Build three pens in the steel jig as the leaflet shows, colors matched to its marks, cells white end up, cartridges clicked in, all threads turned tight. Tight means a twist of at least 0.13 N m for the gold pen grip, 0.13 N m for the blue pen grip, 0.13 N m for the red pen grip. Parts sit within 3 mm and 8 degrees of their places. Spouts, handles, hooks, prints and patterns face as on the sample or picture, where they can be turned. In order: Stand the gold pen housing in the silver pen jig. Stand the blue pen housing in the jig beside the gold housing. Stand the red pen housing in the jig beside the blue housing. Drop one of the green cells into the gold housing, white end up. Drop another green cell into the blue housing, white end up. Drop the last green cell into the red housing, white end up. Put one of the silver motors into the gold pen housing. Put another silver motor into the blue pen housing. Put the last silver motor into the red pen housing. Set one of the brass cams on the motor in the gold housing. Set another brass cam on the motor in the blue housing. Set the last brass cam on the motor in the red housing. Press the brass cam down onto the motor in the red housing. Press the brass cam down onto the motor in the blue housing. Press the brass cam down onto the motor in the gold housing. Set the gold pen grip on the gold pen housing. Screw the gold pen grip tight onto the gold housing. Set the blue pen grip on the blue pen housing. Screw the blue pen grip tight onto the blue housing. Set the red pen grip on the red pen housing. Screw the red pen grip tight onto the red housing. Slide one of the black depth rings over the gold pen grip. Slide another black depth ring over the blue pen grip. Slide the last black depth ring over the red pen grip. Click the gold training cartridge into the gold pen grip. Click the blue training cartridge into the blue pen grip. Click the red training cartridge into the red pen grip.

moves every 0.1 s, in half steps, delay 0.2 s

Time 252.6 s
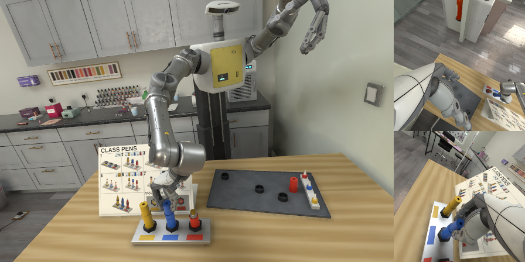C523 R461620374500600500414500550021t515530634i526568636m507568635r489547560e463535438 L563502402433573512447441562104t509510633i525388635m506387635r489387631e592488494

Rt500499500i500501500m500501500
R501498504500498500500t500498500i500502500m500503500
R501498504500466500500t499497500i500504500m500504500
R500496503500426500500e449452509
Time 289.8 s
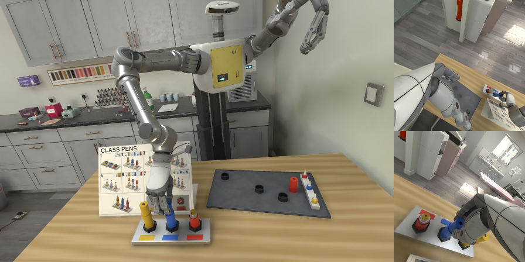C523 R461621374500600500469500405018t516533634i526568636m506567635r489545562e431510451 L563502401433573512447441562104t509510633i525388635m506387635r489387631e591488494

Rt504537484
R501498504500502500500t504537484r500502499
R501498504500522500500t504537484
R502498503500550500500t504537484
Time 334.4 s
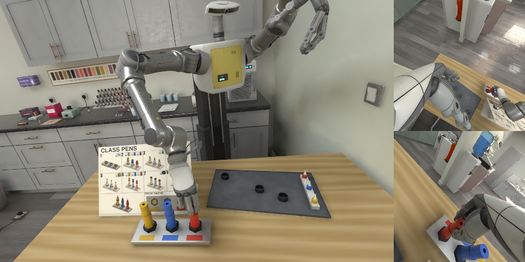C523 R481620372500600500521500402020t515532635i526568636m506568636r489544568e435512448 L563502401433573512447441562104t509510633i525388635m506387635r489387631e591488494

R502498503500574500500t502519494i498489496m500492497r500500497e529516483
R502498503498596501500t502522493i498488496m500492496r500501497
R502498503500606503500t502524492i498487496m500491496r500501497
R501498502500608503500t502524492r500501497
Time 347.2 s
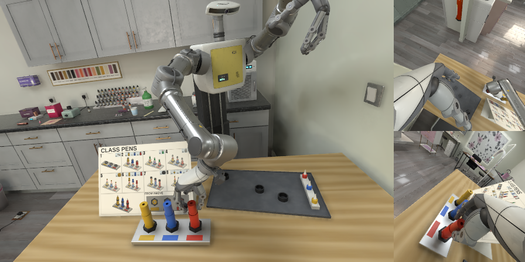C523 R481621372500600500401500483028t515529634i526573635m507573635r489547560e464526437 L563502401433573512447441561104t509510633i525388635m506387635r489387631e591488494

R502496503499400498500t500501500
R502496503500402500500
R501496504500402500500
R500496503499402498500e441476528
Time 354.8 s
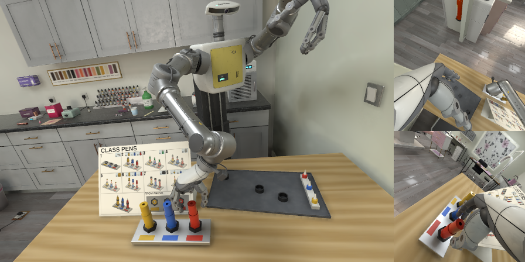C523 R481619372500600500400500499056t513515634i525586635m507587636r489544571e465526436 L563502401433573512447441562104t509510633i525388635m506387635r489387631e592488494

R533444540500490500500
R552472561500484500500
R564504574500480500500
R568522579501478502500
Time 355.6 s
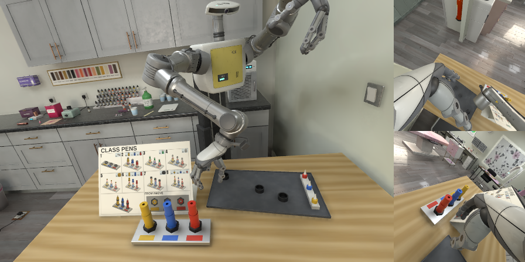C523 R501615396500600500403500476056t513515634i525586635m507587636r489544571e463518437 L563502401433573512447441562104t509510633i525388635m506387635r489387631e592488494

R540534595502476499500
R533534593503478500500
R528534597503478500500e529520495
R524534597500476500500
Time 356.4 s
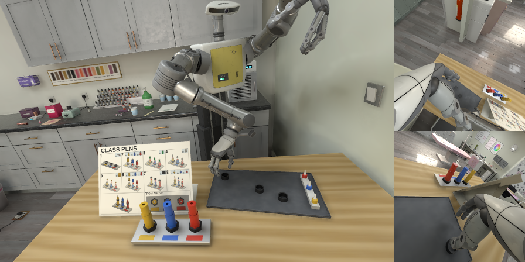C523 R514631434500600499417500445056t513515634i525586635m507587636r489544571e472527435 L563502402433573512447441562104t509510633i525388635m506387635r489387631e592488494

R503524520500496500500
R502510509
hold
hold
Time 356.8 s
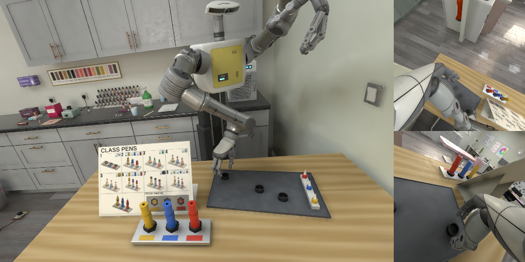C523 R515637439500600500419500441056t513515634i525586635m507587636r489544571e475532435 L563503401433573512447441562104t509510633i525388635m506387635r489387631e591488494

hold
R500510503t501504500i500497500m500496500
R498522501t501506500i500495500m500494500
R498526501i500495500
R501522502t501504500i500495500m500494500
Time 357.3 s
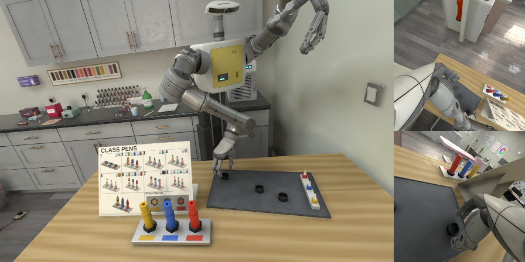C523 R515639440500600500419500441050t513518634i525584635m507584636r489544571e476534436 L563502402433573512447441562104t509510633i525388635m506387635r489387631e591488494

R501514504t501503500i500495500m500494500
R501506504t500503500i500495500m500494500
Rt501503500i500495500m500494500
Rt501503500i500495500m500494500
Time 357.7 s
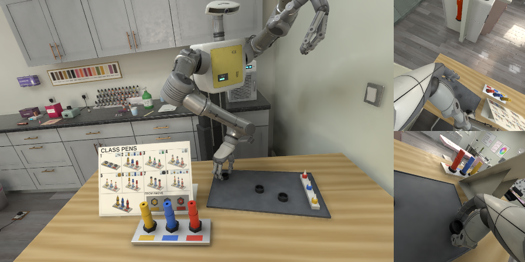C523 R515643439500600500419500441038t514523634i525577635m507576636r489544571e476536436 L563502401433573512447441562104t509510633i525388635m506387635r489387631e591488494

Rt501504500i500495500m500494499
Rt500500501i500495500m500497499
Ri500499500
Rt501507499i500498499m500496499r500500499
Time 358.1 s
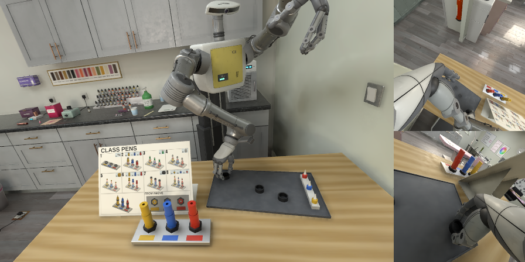C523 R515643439500600500419500441032t514524634i526573636m507571636r489544571e476536436 L563502402433573512447441562104t509510633i525388635m506387635r489387631e591488494

R500500503t501515496i499496498m500494498r500500497
Rt502519495i499493498m500492497
Rt501517496i499492498r500500497
R501496502t501517496i499491498m499490497r500500497
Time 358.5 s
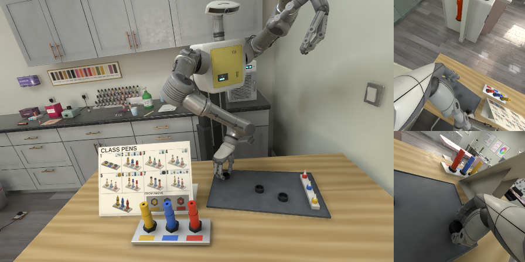C523 R515643439500600500419500441030t514526634i526572635m507571635r489544569e476537436 L563502402433573512447441562104t509510633i525388635m506387635r489387631e591488494

R500486500t501517496r500500497
R499474496t501517496r500500497
R495466484t501517496r500501497
R489460466t501517496r500501497
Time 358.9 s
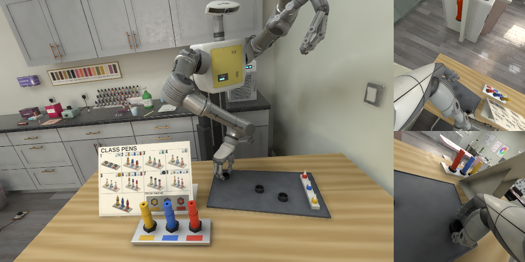C523 R515641439500600500419500441029t515526634i526571635m506570636r489544566e475535436 L563502401433573512447441562104t509510633i525388635m506387635r489387631e591488494

R484456439t501517496r500501497
R478456419t501517496
R474458407t501517496r500501498
R469460403t501518496
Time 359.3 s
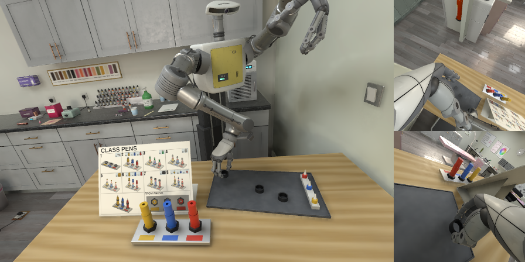C523 R512633429500600500419500441029t515526634i526571635m506570636r489545562e469526436 L563502402433573512447441562104t509510633i525388635m506387635r489387631e591488494

R469460406t501518496r500501499
R464458409t501518496
R453456412498498501500t501518496
R444454420t501517496
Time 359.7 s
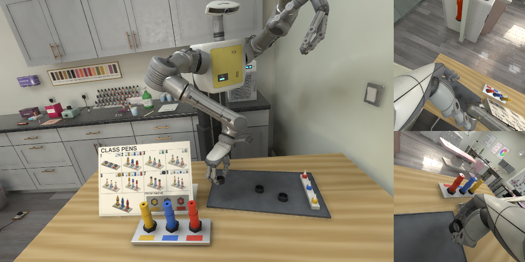C523 R504624406500600500419500441029t514526634i526571635m506570636r489546560e461519437 L563502401433573512447441562104t509510633i525388635m506387635r489387631e592488494

R432454431t501517496
R423452438t501518496
R417454450t501518496
R411454459t501518496
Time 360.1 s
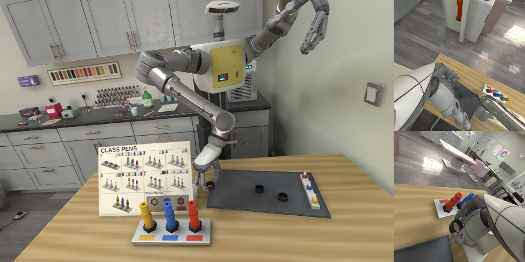C523 R493616391500600501420500440029t514526634i526571635m506570636r489546560e451512440 L563502401433573512447441562104t509510633i525388635m506387635r489387631e592488494

R406456469t501518496
R403456475t501518496e447474530
R400458481t501518496e449476532
R399462483t501518496e451482532
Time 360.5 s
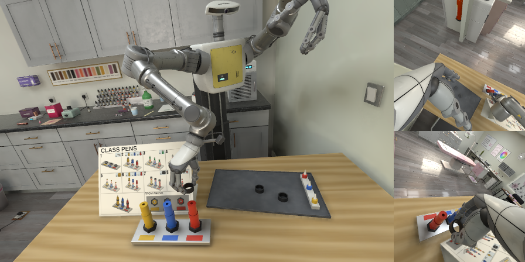C523 R473608383500600500420500440029t514526634i526571635m506570636r489546560e438506447 L563502401433573512447441562104t509510633i525388635m506387635r489387631e592488494

R397472483t501518496
R399486483t500518495
R416518489t500518495
R438546492t500518495
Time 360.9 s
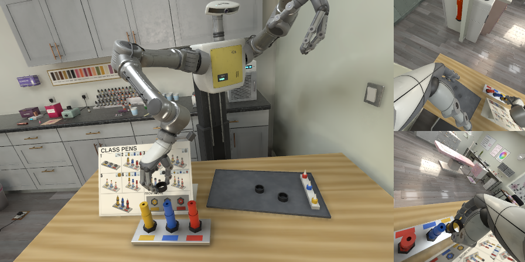C523 R452601378500600500420500440029t514526634i526571635m506570636r489546560e428503454 L563502402433573512447441562104t509510633i525388635m506387635r489387631e592488494

R468552497t500517496
R490540500500498500500t500517496
R501518502t500517496
R501502504t500517496
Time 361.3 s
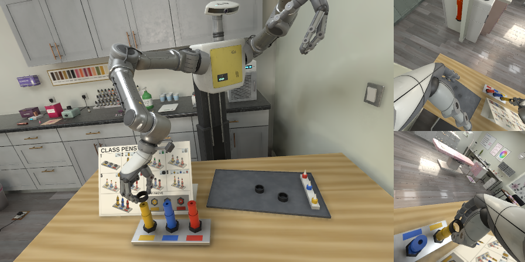C523 R440610376500600500420500440029t515526634i526571635m506570636r489546560e427508454 L562502401433573512447441562104t509510633i525388635m506387635r489387631e592488494

Rt500517496
Rt500517496
R501498504t500517496
R501502502t500517496
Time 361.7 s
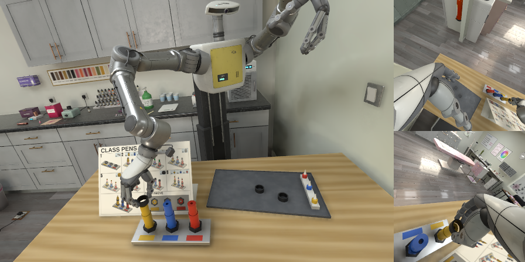C523 R440611376500600501420500440029t515526634i526571635m506570636r489546560e427508454 L563502402433573512447441562104t509510633i525388635m506387635r489387631e592488494

R500506500500504503500t500517496
R500506503500516503500t500517496
R501504504501530502500t500517496
R501502504500536500500t500517496
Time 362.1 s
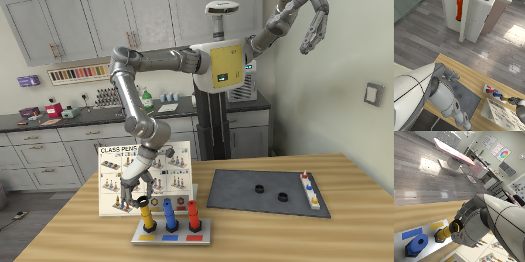C523 R440613376499600501419500442029t515526634i526571635m506570636r489546560e429509452 L563502401433573512447441562104t509510633i525388635m506387635r489387631e592488494

R501500504500538500500t500517496
R501502504500538500500t500517496
R501504504501536502500t500518496
R501504504501522502500t500518495
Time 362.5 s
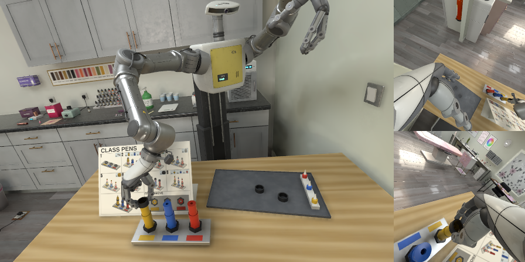C523 R440613376499600501406500465029t515526634i526571635m506570636r489546560e434512449 L563502401433573512447441562104t509510633i525388635m506387635r489387631e592488494

R502502503500508500500t500518495
Rt500518496m500491497
Rt499517496
R501500504t500521495i498490498m500490496
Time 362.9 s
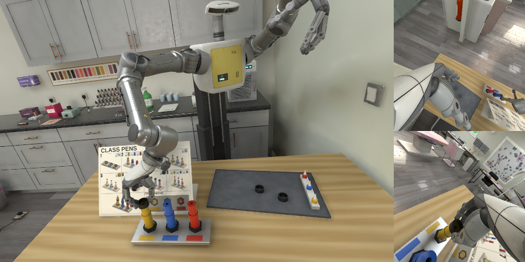C523 R440614376499600501403500478029t515526634i526571635m506570636r489546560e436514448 L563502401433573512447441562104t509510633i525388635m506387635r489387631e592488494

R502514503t501530491i498486496m500485494
R502530503t501531490i498485496
R502544503t501532489i498484495m499484493
R502548503t501532489
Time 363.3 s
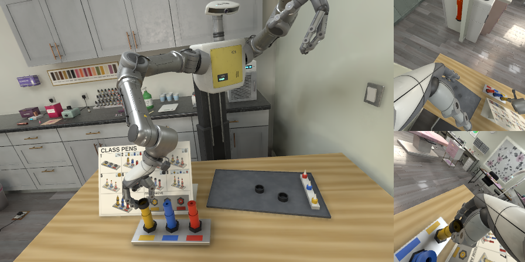C523 R440616376499600501403500478028t515526634i526571635m507570636r489546560e437516447 L563502402433573512447441562104t509510633i525388635m506387635r489387631e592488494

R502542503t501531489e525530486
R504530505t501531489i497483495m500483493
R502508506t503531490i497484495
R498498504t503531490m499484494
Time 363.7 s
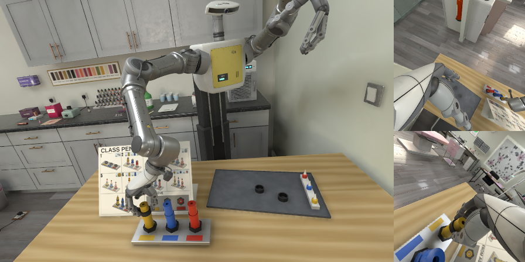C523 R440623376499600501403499478028t515527634i526571635m506570635r489546560e439520445 L563502402433573512447441562104t509510633i525388635m506387635r489387631e592488494

R498498501t503531490
R500498503t503532489i498484495
Rt503531489
Rt503532489m500484493
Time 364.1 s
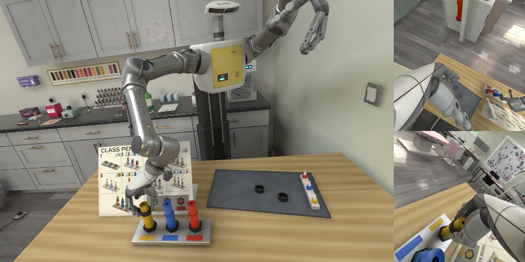C523 R440623376499600501403500477028t515527634i525571635m506570635r489546560e439519446 L563503401433573512447441561104t509510633i525388635m506387635r489387631e591488494

Rt502524493i498488496m500488495
Rt501508498i499496499m500496498
Rt500499500i499500500m499500500
Ri500501500
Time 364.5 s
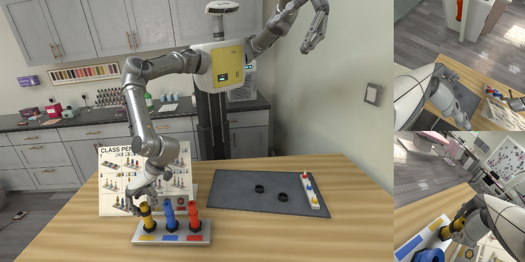C523 R440623376499600501403500477029t515526634i526571635m506570635r489546560e439519446 L563502401433573512447441562104t509510633i525388635m506387635r489387631e592488494

Ri500501500m500501500
Rt500500499i500501500
Rt500498500i500503500m500503500
Rt499495500i500507500m500509500r500499503
Rt499492501i500510500m501512500r500498506
Rt499491500i500510500m501512500r500497507
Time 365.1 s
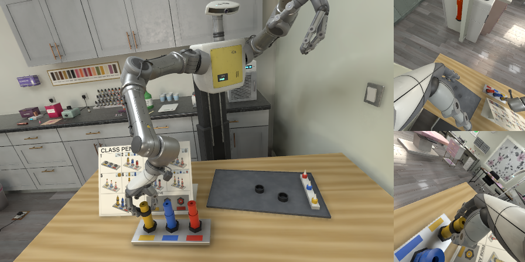C523 R440623376499600501403500477035t514523633i526575635m505573636r489546560e439519446 L563502401433573512447441562104t509510633i525388635m506387635r489387631e592488494

Rt499495500i500507500r500498507
hold
Rr500500503
hold
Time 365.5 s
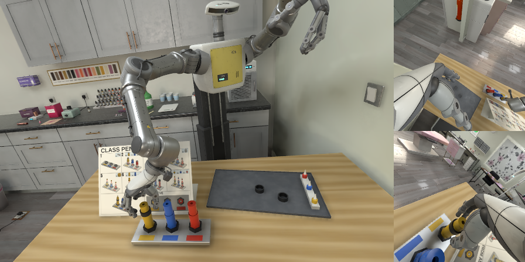C523 R440623376499600501403500477056t513515634i526586635m506586636r489543569e439519446 L563502401433573512447441562104t509510633i525388635m506387635r489387631e592488494

R500494503
R501478504r500500501
R504458505
R511428504
R525410506
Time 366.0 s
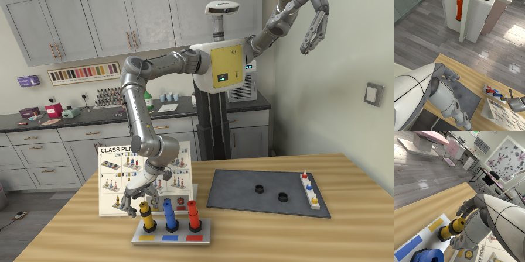C523 R440621376499600501403500477056t513514634i526587635m506587636r489543571e437516446 L563502401433573512447441562104t509510633i525388635m506387635r489387631e592488494

R553414510500494500500
R580432512500488500500
R601466514500484500500
R611498514500484500500
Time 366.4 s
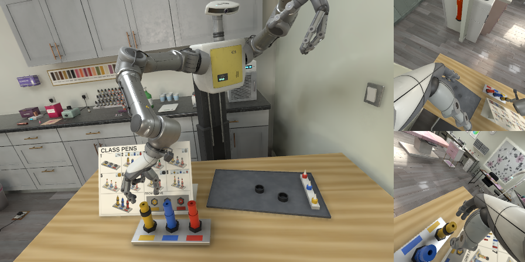C523 R448604377500600500403500474056t513515634i526587635m506587636r489543571e436507448 L563502402433573512447441562104t509510633i525388635m506387635r489387631e592488494

R615520518500486500500
R613526523500486500500
R610528529502484499500e565518470
R609526535502484499500
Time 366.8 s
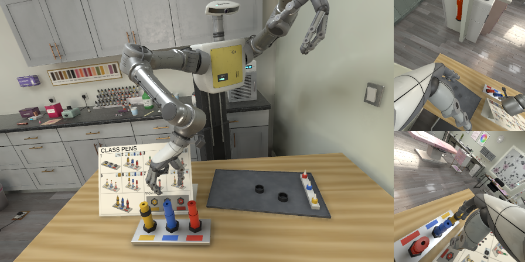C523 R473605380499600500407499463056t513515634i526587635m506587636r489543571e446509443 L563503401433573512447441561104t509510633i525388635m506387635r489387631e592488494

R607526539500484500500
R604526541500486500500
R602528545500486500500
R602528548499486498500
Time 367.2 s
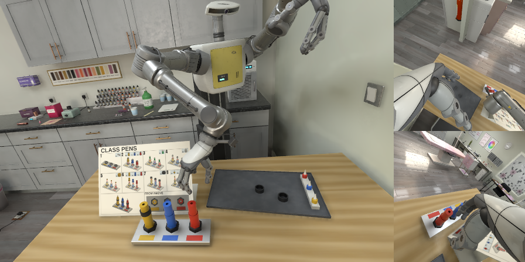C523 R493611386499600500411499454056t513515634i526587635m506587636r489543571e459512438 L563502401433573512447441562104t509510633i525388635m506387635r489387631e591488494

R600528549499484498500
R600526552500484500500
R600526555500484500500
R600528555500486497500
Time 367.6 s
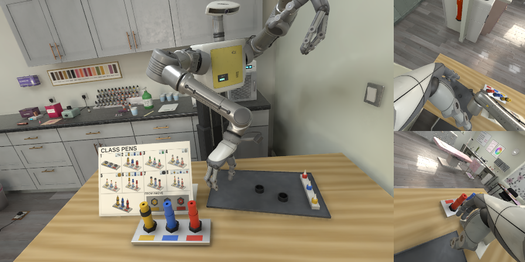C523 R514617396499600500417499444056t513515634i526587635m506587636r489543571e473517435 L563502401433573512447441562104t509510633i525388635m506387635r489387631e591488494

R598532553500486497500
R594538551500486500500
R582548545500486500500
R569556538500488500500
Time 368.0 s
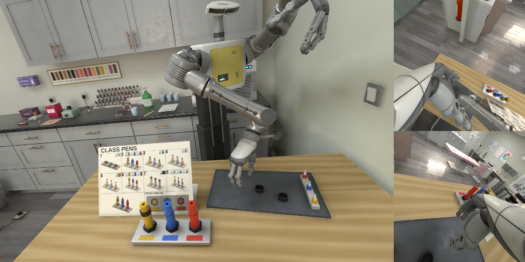C523 R535624406500600500423500436056t513515634i526587635m506587636r489543571e489524434 L563502401433573512447441562104t509510633i525388635m506387635r489387631e591488494

R541550524499492498500
R518538514
R504518505
R500506503
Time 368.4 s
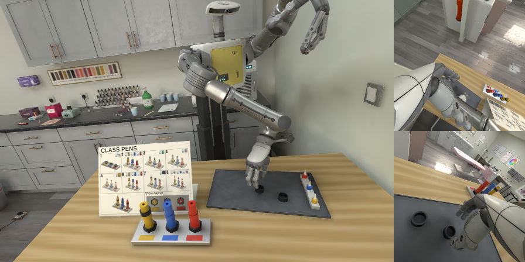C523 R548636413500600500428500430056t513514634i526587635m506587636r489543571e499532436 L563502401433573512447441562104t509510633i525388635m506387635r489387631e591488494

hold
hold
R501508504t500502500i499498500m500498500
R501520504t501505500i499495500m500495500
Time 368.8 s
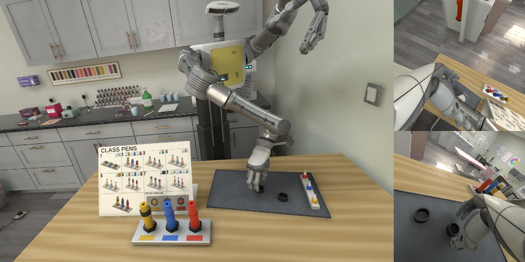C523 R548637413500600500428500430056t513514634i526587635m506587636r489543571e499533436 L562502401433573512447441562104t509510633i525388635m506387635r489387631e591488494

R498526504i500495500m500495500
R500520503t501504500i500495500m500494500
R500514503t501504500i500495500m500494500
Ri500495500m500494500
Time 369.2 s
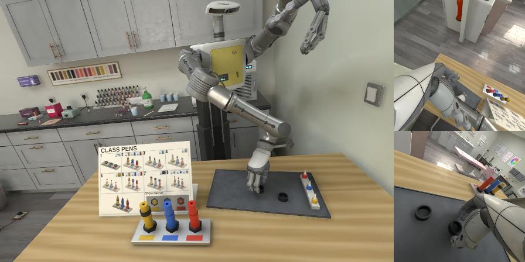C523 R547641413500600500428500430047t513519634i526582636m506582636r489543571e500536437 L563502401433573512447441562104t509510633i525388635m506387635r489387631e591488494

R500500503t501504500i500495500m500494500
Rt501503500i500495500m500494500
Rt501503501i500495500m500494500
Rt501504501i500495500m500494500
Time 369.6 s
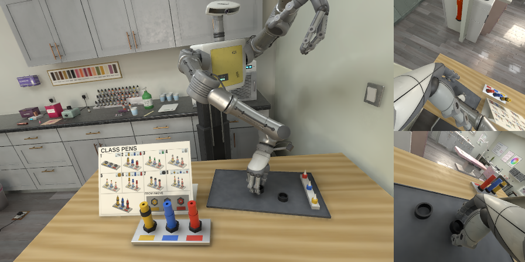C523 R547643413500600500428500430036t514523634i525576636m506574636r489543571e500537437 L563502401433573512447441562104t509510633i525388635m506387635r489387631e591488494

R502498503t500499500i500495500m500500499
Ri500497500
Rt501510498i500497499m500495498r500500499
Rt502518497i499495498m500492498r500500497
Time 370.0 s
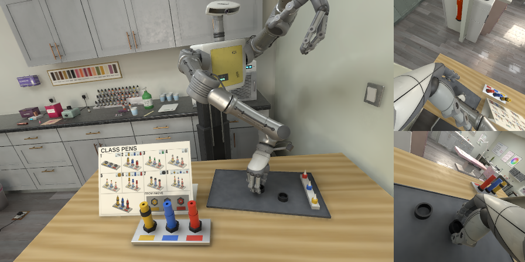C523 R548643413500600500428500430033t514523635i526571636m506572636r489543571e501537437 L563502401433573512447441562104t509510633i525388635m506387635r489387631e591488494

R500498503t501514498i499497499m500494499
R500496503t501514497i499495498m500493498r500500497
R498486501t501514497i499493498r500500497
R493474500t501514497m500492497r500500497
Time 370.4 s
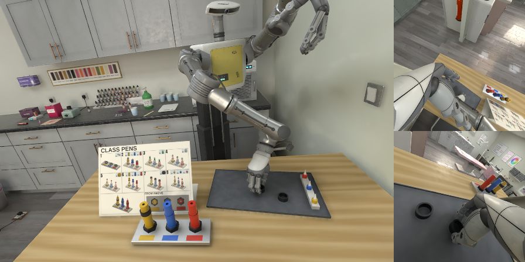C523 R548643413500600500428500430030t514525634i526571636m506571636r489543569e500537437 L563502401433573512447441562104t509510633i525388635m506387635r489387631e591488494

R480464493t501514497r500500497
R461458485t501515497r500501497
R438454474t501515497m500491497r500501497
R417454467t501515497r500501497
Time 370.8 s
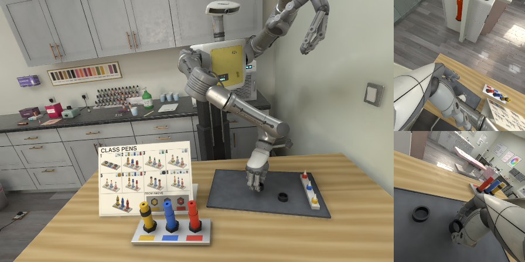C523 R545638412500600500428500430030t514525634i526571635m507571635r489543565e495532436 L563502401433573512447441562104t509510633i525388635m506387635r489387631e591488494

R405456461t501517496i499492498r500501498
R404456460t502519495i499491498m499490496e422454499
R404456460t502519495r500502499
R404456460t502519496
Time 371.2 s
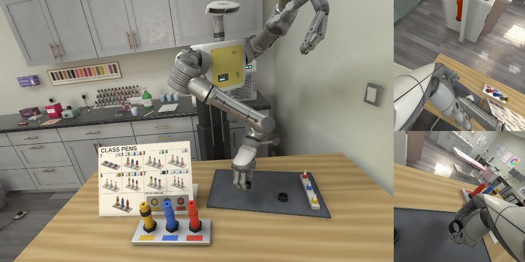C523 R527629404501600500428500430029t514525634i526571635m507570635r489545561e478521434 L562502401433573512447441562104t509510633i525388635m506387635r489387631e591488494

R404456460t501518495
R404456460t501518495
R404456460t501518495
R404458460t501518496
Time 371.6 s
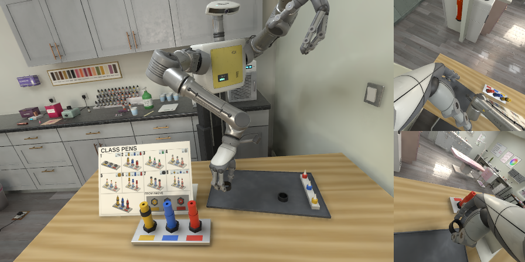C523 R507620395500600500428500430029t514526634i526571635m506570635r489546561e460513437 L563502401433573512447441562104t509510633i525388635m506387635r489387631e591488494

R404458460t501518496
R404458460t501518496
R404458460t501519496
R404464460t501519496e455484524
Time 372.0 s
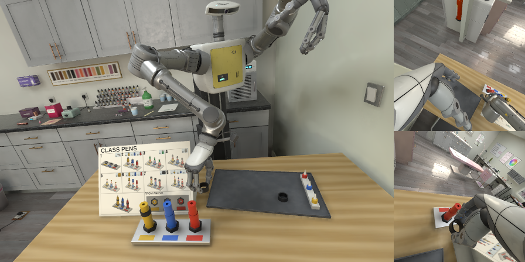C523 R486612386500600500428500430029t514525634i526571635m506570635r489546561e445507443 L563502401433573512447441562104t509510633i525388635m506387635r489387631e591488494

R408484462t501519496e468496517
R421504465498500501500t501519495e480508510
R447520477t501519495m500490496
R477526493t501519495
